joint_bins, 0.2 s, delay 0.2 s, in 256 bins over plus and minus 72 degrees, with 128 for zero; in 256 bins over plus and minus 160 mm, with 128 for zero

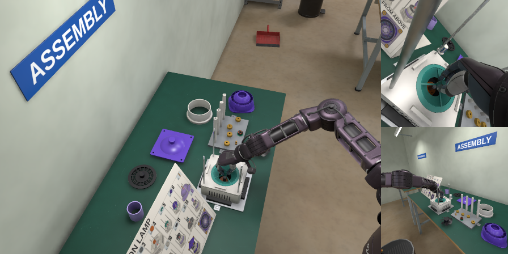R joints 95 59 -115 95 61 -40 47, 566 -275 92, 1 -2 -100, 99 11 1, 7, tips 13 29 104, 20 49 105, 5 49 105, -9 36 47, -18 35 43. Torso joints 646. Base. Camera 452 411 1124, 23 -63 -74, -95 -30 -3

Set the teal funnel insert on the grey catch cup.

128 128 128 128 128 128 128 77 128 123 128 128 134 128 128 135 128 128 128 130 128 127 130 128 128 128 128
